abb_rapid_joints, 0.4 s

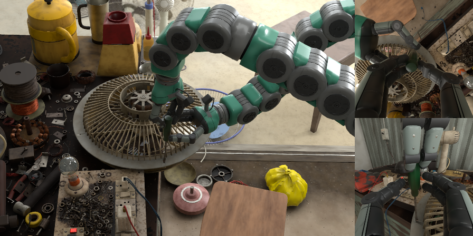R joints -28 19 8 24 141 23 -84, 787 242 184, 64 76 3, 76 -64 3, 31, tips 0 -25 145, 12 24 147, -12 23 146. L joints 14 21 -6 3 8 35 -115, 793 249 227, 2 -3 -100, 42 91 -2, 12, tips 0 14 145, 12 -17 147, -12 -13 145. Camera 435 1195 1163, 24 -70 -67, -94 -35 3
T_ROB_R: MoveAbsJ [-27.5,19.2,7.8,24.3,140.9,22.5,-83.6], vmax, fine, tool0;
T_ROB_R: g_MoveTo 31.4;
T_ROB_R: Set_thumb [0.0,-24.9,145.4];
T_ROB_R: Set_index [11.5,23.8,146.8];
T_ROB_R: Set_middle [-11.5,23.4,146.2];
T_ROB_L: MoveAbsJ [13.7,20.8,-6.3,2.6,7.8,35.1,-114.9], vmax, fine, tool0;
T_ROB_L: g_MoveTo 11.6;
T_ROB_L: Set_thumb [0.0,13.7,144.6];
T_ROB_L: Set_index [11.5,-16.8,146.6];
T_ROB_L: Set_middle [-11.5,-13.1,145.2];

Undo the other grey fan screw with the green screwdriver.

T_ROB_R: g_MoveTo 31.2;
T_ROB_R: Set_thumb [0.0,-24.2,144.7];
T_ROB_R: Set_index [11.5,23.9,146.7];
T_ROB_R: Set_middle [-11.5,22.7,146.0];
T_ROB_L: MoveAbsJ [6.4,19.1,-1.7,5.6,3.7,32.2,-63.5], vmax, fine, tool0;
T_ROB_L: g_MoveTo 0.4;
T_ROB_L: Set_thumb [0.0,-12.2,130.3];
T_ROB_L: Set_index [11.5,8.1,135.6];
T_ROB_L: Set_middle [-11.5,3.9,137.2];
